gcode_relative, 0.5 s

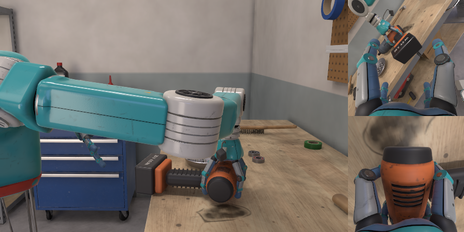R 482 -411 922, -3 1 -100, 28 96 0, 90, tips 0 -52 123, 55 0 125, 0 52 123, -48 0 123. L 334 -128 1005, 31 -86 -42, -93 -36 6, 126, tips 0 73 123, 73 0 123, 0 -73 123, -73 0 123. Camera -113 -848 1247, 68 71 -20, 72 -69 0

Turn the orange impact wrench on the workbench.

T1 G91 G1 X0.2 Y-0.6 Z-0.4 A0.2 B-0.1 C0.3 S99.2
T1 M100 (thumb) 0.0 -30.6 1.6
T1 M100 (index) 43.9 0.0 4.9
T1 M100 (middle) 0.0 47.1 10.3
T1 M100 (ring) -42.7 0.0 9.8
